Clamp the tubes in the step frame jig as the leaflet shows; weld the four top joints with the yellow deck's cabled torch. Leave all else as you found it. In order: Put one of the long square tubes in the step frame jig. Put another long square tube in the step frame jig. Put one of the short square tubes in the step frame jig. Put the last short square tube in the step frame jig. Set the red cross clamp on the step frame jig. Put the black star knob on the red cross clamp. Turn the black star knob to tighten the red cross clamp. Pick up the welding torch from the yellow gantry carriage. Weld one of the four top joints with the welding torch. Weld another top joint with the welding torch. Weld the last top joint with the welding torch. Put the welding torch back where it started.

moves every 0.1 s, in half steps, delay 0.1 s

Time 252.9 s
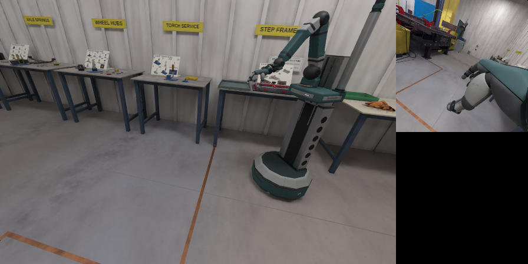C528 R598562540471589464405471506049t515503624i515590625m506543574e694457578

B540503557
B536503552
B531502546
B526502537
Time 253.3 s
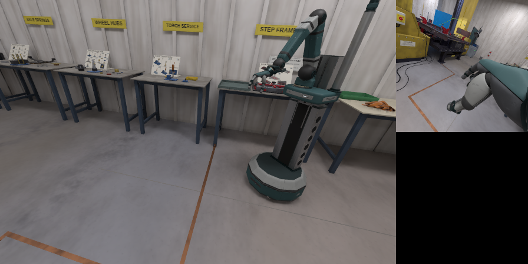C528 R593562511477589460405471489049t515503624i515590625m506543574e683457566

B521501529
B516501522
R499498502 B511501515
R501498503 B506501509
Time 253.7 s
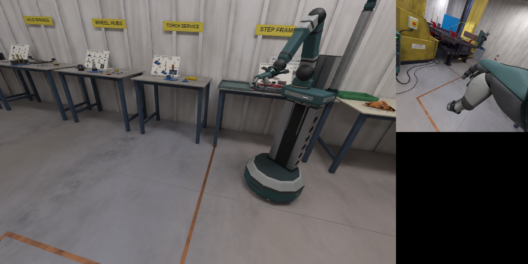C528 R592562501480589459406471483049t515503624i515590625m506543574e678457560

hold
R501500503
hold
hold
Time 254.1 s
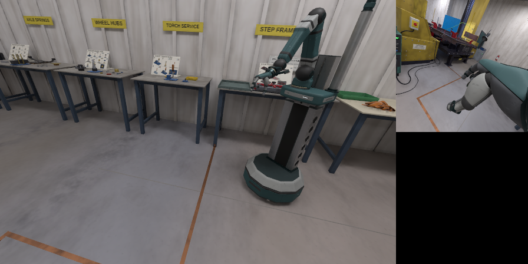C528 R592562501479589459406470484049t515503624i515590625m506543574e677457559

hold
hold
hold
hold
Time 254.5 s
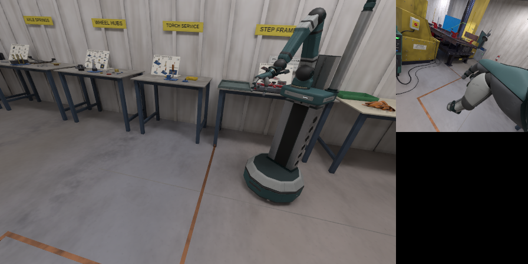C528 R592562501480589459406471483049t515503624i515590625m506543574e677457559

B500500500
B502500500
B507500500
B512500500
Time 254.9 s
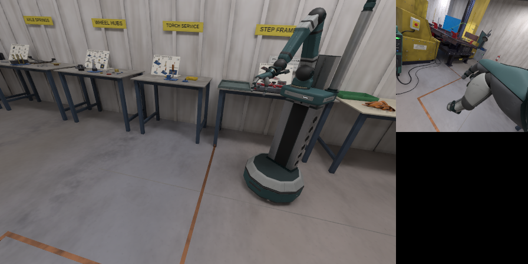C528 R592562500480589458406470483049t515503624i515590625m506543574e677457559

B517500498
B521500496
B526500496
B531500496
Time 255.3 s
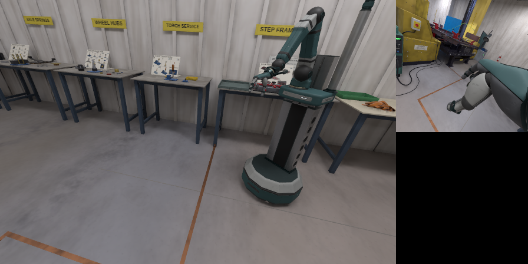C528 R584562493480589458406470482049t515503624i515590625m506543574e670457553

B536499496
B540499495
B545499497
B549499499
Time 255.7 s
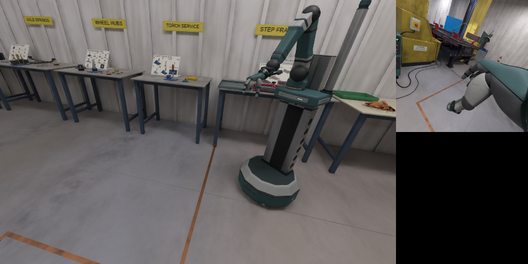C528 R572562484480589458406470482049t515503624i515590625m506543574e656457544

B552499500
B555499501
B559499502
B563499503
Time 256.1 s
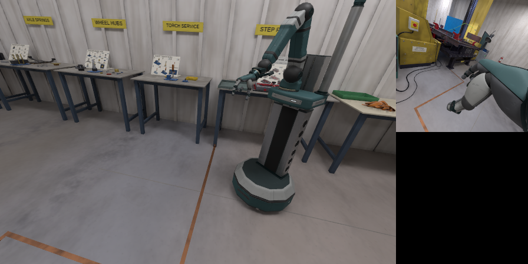C528 R551562468480589458406470481049t515503624i515590625m506543574e638457531

B566499504
B568499505
B570499506
B572499507
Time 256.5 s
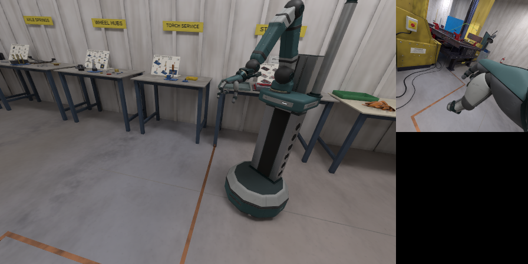C528 R531562453481589458406471480049t515503624i515590625m506543574e615457514

B575500507
B576500507
B577500506
B578500506
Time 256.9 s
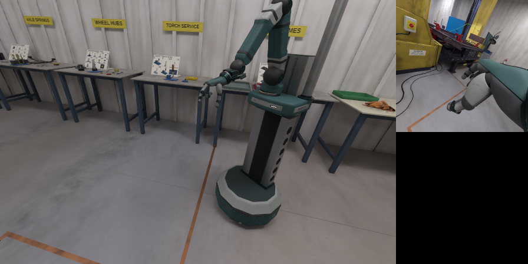C528 R507562433482589458407471479049t515503624i515590625m506543574e589457495

B578500506
B578500506
B578500506
B578500506
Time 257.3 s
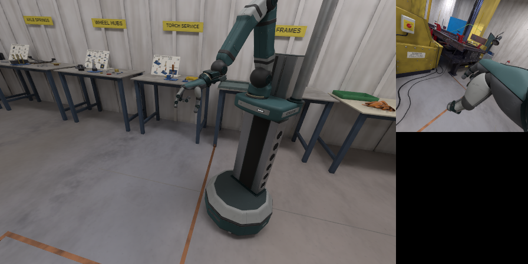C528 R479562409482589457407471477049t515503624i515590625m506543574e563457475

B577500506
B576500506
B574500506
B572500505
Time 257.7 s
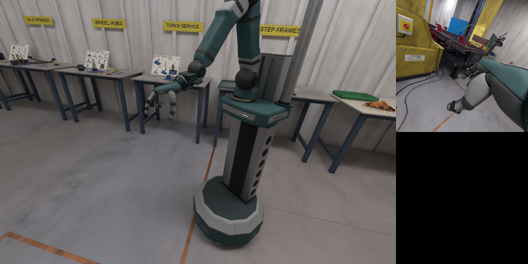C528 R456562388483589457408470476049t515503624i515590625m506543574e539457455

B571500505
B569500506
B566500505
B563500504
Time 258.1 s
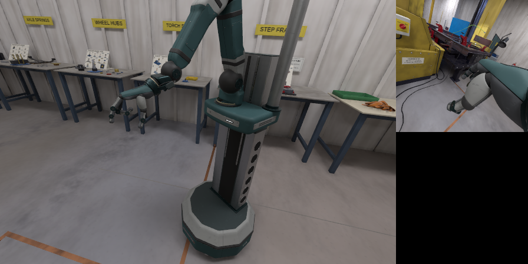C528 R436562372484589457408471475049t515503624i515590625m506543574e516457437

B559500504
B556500504
B553500504
B549500504
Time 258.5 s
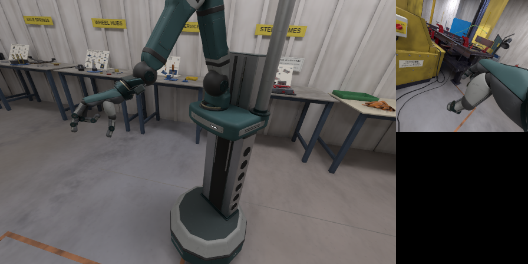C528 R417562353484589457408471474049t515503624i515590625m506543574e498457422

B545500504
B540500503
B536500502
B532500502
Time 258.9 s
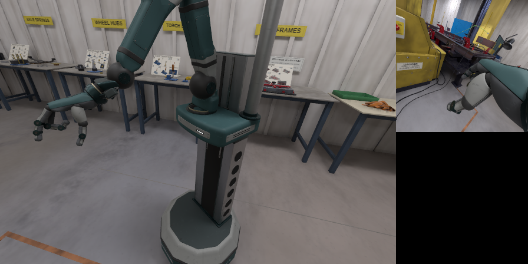C528 R405562342484589457408471473049t515503624i515590625m506543574e485457410

B527500502
B522500502
B517500501
B512500500
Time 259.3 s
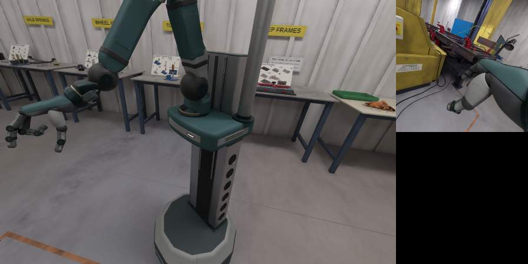C528 R399562335485589456409471472049t515503624i515590625m506543574e478457404

B508500498
hold
hold
hold
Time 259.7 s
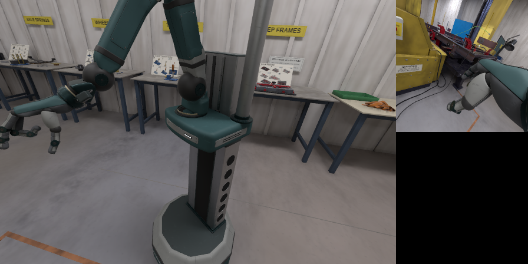C528 R398562335485589456409470472049t515503624i515590625m506543574e476457402

hold
hold
hold
B501500500
